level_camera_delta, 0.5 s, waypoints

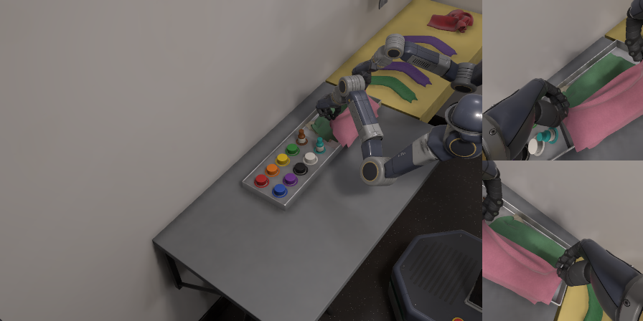R 329 1300 1574, 1 99 -11, -78 8 62, 0, tips 15 44 123, 23 54 125, 5 54 124, -10 43 56, -22 42 51. L 199 1300 1430, 11 99 0, 70 -8 -70, 0, tips 16 -44 121, 23 -55 124, 6 -54 123, -10 -43 56, -22 -42 51. Base. Camera 2207, -8 72 69, 99 11 0

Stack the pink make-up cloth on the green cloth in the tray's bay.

R472517525498501498500t502515494i498490496m500495498r500500500l501500501 L468516527498501498500t502489495i499507497m500504498r500500500l500500500 B500500500
